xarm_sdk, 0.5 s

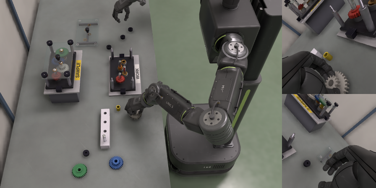R 481 -223 152, 0 0 -100, 98 18 0, 20, tips 13 23 105, 20 55 105, 6 56 105, -8 34 55, -18 33 50. L 437 239 28, 0 0 -100, -97 23 1, 22, tips 13 -22 104, 20 -56 106, 5 -56 105, -8 -33 53, -18 -33 48. Base. Camera 457 1000 1173, -3 -60 -80, -100 5 0
right.set_servo_cartesian([481.3, -223.0, 152.4, 179.9, -0.2, 100.2])
right.set_gripper_position(211)
right.move_thumb(12.7, 22.9, 104.6)
right.move_index(20.1, 55.4, 105.1)
right.move_middle(5.5, 55.6, 105.3)
right.move_ring(-8.1, 33.6, 55.4)
right.move_little(-18.3, 32.6, 49.8)
left.set_servo_cartesian([436.5, 239.0, 27.5, 179.7, 0.1, -103.3])
left.set_gripper_position(230)
left.move_thumb(13.1, -21.7, 104.5)
left.move_index(20.1, -55.9, 105.7)
left.move_middle(5.1, -56.4, 105.5)
left.move_ring(-8.5, -33.5, 53.1)
left.move_little(-17.5, -33.3, 48.0)
base.move(0.0, 0.0, 0.0)

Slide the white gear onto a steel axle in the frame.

right.set_gripper_position(212)
right.move_thumb(12.7, 22.8, 104.7)
right.move_index(20.1, 55.4, 105.8)
right.move_middle(5.5, 55.6, 105.5)
right.move_ring(-8.1, 33.6, 55.5)
right.move_little(-18.1, 32.6, 49.9)
left.set_servo_cartesian([441.8, 211.2, 111.8, 179.8, 0.0, -98.2])
left.set_gripper_position(67)
left.move_thumb(13.9, -33.4, 101.6)
left.move_index(19.2, -50.6, 104.4)
left.move_middle(5.1, -49.1, 103.4)
left.move_ring(-8.4, -33.4, 50.0)
left.move_little(-17.8, -33.2, 44.8)
base.move(0.0, -0.1, 0.0)
